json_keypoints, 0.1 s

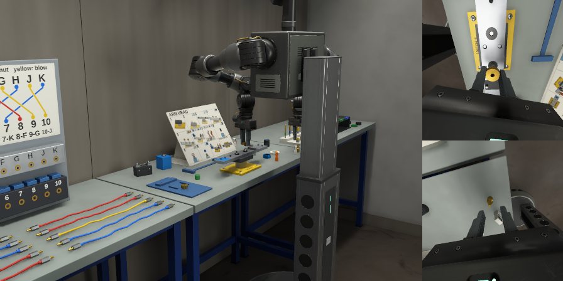R 209 -459 81, 0 1 -100, -100 1 0, 35. L 284 -28 128, 0 1 -100, 96 -27 0, 27. Base. Camera -866 1745 613, 59 -77 -22, -79 -61 -1
{"right": {"points": [208.9, -459.7, 201.0, 236.3, -459.0, 81.1, 181.6, -458.6, 81.0]}, "left": {"points": [284.0, -28.7, 248.1, 306.3, -34.2, 128.0, 261.0, -21.7, 128.2]}, "base": [0.0, 0.0, 0.000]}

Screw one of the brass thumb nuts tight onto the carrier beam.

{"right": {"points": [209.0, -458.3, 201.6, 236.4, -457.8, 81.7, 181.7, -457.4, 81.6]}, "left": {"points": [284.0, -27.0, 244.8, 293.4, -29.3, 124.8, 274.2, -24.0, 124.8]}}
